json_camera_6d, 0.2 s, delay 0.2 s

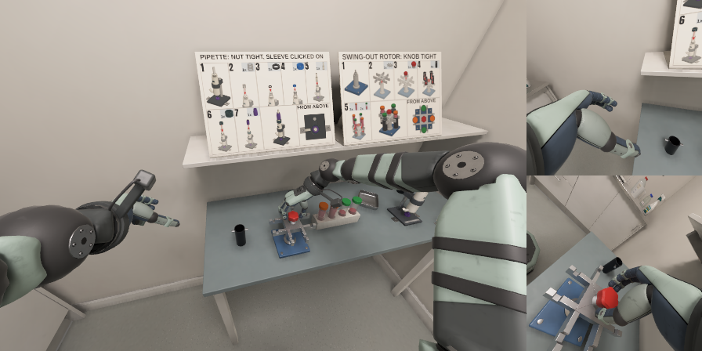R 103 137 602, 0 82 57, -100 2 -1, 40, tips 13 14 105, 20 66 105, 5 66 105, -8 34 55. L -207 76 358, 38 33 87, 81 33 -48, 72, tips 12 3 105, 20 -81 105, 5 -81 105, -8 -34 56. Base. Head -12 35. Camera 610, 0 -82 -58
{"right": {"position": [0.103, 0.137, 0.602], "rotation": [0.021, 0.574, -0.818, -1.000, 0.015, -0.015], "gripper": 0.040, "thumb": [0.013, 0.014, 0.105], "index": [0.020, 0.066, 0.105], "middle": [0.005, 0.066, 0.105], "ring": [-0.008, 0.034, 0.055]}, "left": {"position": [-0.207, 0.076, 0.358], "rotation": [0.445, -0.884, 0.142, 0.813, 0.333, -0.478], "gripper": 0.072, "thumb": [0.012, 0.003, 0.105], "index": [0.020, -0.081, 0.105], "middle": [0.005, -0.081, 0.105], "ring": [-0.008, -0.034, 0.056]}, "base": [0.000, 0.000, 0.000], "head": [-0.209, 0.612]}

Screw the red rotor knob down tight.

{"right": {"position": [0.103, 0.136, 0.603], "rotation": [-0.092, 0.571, -0.816, -0.996, -0.050, 0.077], "gripper": 0.030, "thumb": [0.013, 0.018, 0.105], "index": [0.020, 0.060, 0.105], "middle": [0.005, 0.060, 0.105], "ring": [-0.008, 0.034, 0.055]}, "left": {"position": [-0.207, 0.076, 0.358], "rotation": [0.446, -0.883, 0.143, 0.813, 0.333, -0.478], "gripper": 0.072, "thumb": [0.012, 0.003, 0.105], "index": [0.020, -0.081, 0.105], "middle": [0.005, -0.081, 0.105], "ring": [-0.008, -0.034, 0.056]}, "base": [0.000, 0.000, 0.000], "head": [-0.211, 0.614]}
